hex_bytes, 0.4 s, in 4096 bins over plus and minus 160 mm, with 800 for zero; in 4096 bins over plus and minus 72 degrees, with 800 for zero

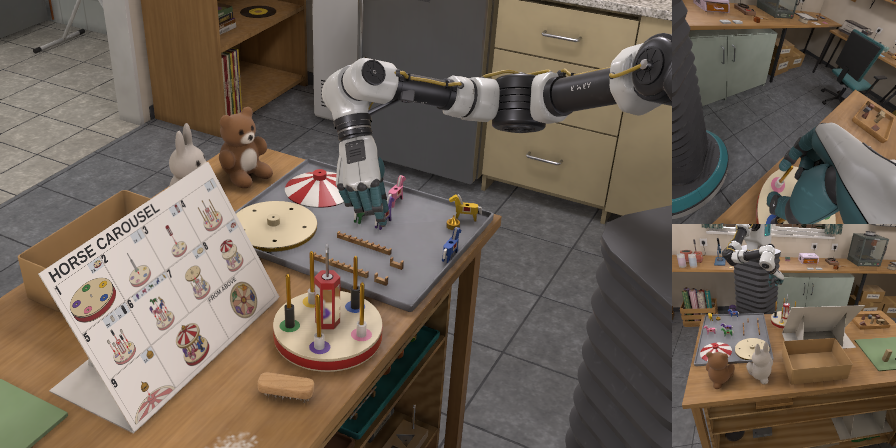R 80 814 1317, 31 95 -3, -12 1 -99, 15, tips 15 26 124, 15 68 125, 7 43 74, -10 40 66, -22 39 60. Base. Camera 1860, 0 54 84, 100 0 0

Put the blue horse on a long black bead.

8536F58E98DE84E96DD45800800800800800800800800800800800800800800800800800800
